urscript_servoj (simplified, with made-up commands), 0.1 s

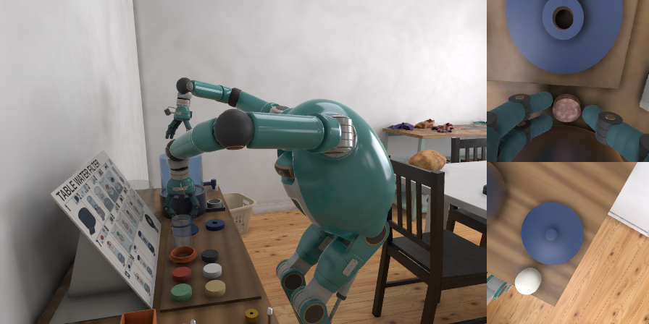R joints 119 92 -74 102 107 -90 97, 518 -324 222, 14 9 -99, 53 -85 0, 126, tips 0 -94 133, 12 93 135, -12 93 134. L joints 118 50 -95 94 -79 66 66, 525 56 24, 0 -11 -99, 100 -1 0, 27, tips 0 22 145, 12 -22 146, -12 -22 146. Torso joints 382. Base. Camera 515 1054 438, -19 -95 -23, -98 20 -2
right: servoj([2.0773, 1.6040, -1.2928, 1.7741, 1.8622, -1.5636, 1.6875])
right: rq_move(0)
right: set_thumb([0.000, -0.094, 0.133])
right: set_index([0.012, 0.093, 0.135])
right: set_middle([-0.012, 0.093, 0.134])
left: servoj([2.0643, 0.8646, -1.6584, 1.6405, -1.3827, 1.1517, 1.1580])
left: rq_move(201)
left: set_thumb([0.000, 0.022, 0.145])
left: set_index([0.012, -0.022, 0.146])
left: set_middle([-0.012, -0.022, 0.146])
set_torso([0.382])
set_base([0.000, 0.000, 0.0000])

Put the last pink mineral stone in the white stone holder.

right: set_thumb([0.000, -0.094, 0.132])
right: set_index([0.012, 0.093, 0.134])
right: set_middle([-0.012, 0.093, 0.135])
left: servoj([2.0574, 0.8632, -1.6615, 1.6411, -1.3902, 1.1440, 1.1602])
left: rq_move(197)
left: set_thumb([0.000, 0.024, 0.145])
left: set_index([0.012, -0.022, 0.147])
left: set_middle([-0.012, -0.022, 0.147])
set_base([0.000, 0.000, -0.0001])
